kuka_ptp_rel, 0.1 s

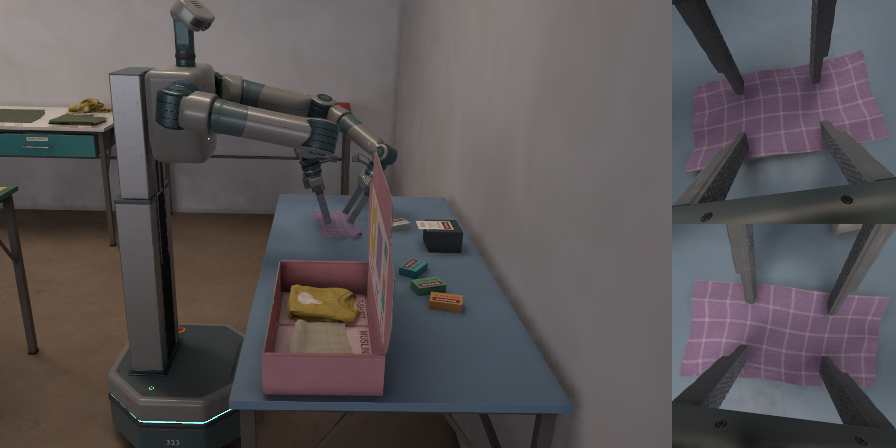R joints 83 8 -110 109 -122 76 103, 520 59 34, 29 4 -96, 13 -99 0, 96. L joints 80 13 -106 61 -66 86 -128, 603 71 34, -47 -7 -88, -13 99 -1, 96. Torso joints 745. Base. Camera 531 -1984 752, 1 94 -34, 100 0 3

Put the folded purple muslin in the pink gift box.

R: PTP_REL {A1 -0.18, A2 -0.06, A3 -0.08, A4 -0.16, A5 -0.17, A6 -0.06, A7 -0.01}
L: PTP_REL {A1 -0.12, A2 -0.03, A3 -0.02, A4 -0.10, A5 -0.07, A6 -0.08, A7 -0.08}
